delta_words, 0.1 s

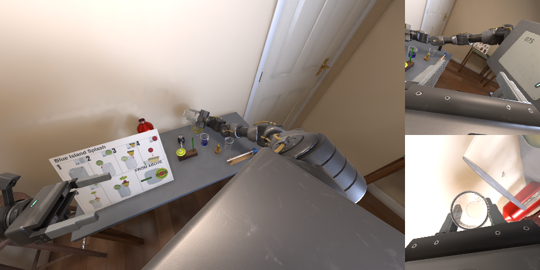R -83 563 697, -88 -1 47, -31 76 -57, 51. L -245 330 112, 93 7 35, 35 -34 -87, 110. Base. Head -42 48. Camera 719, 0 74 67, 100 0 0

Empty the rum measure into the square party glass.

R right 2 up 2 tipleft 3 close 6 L right 0
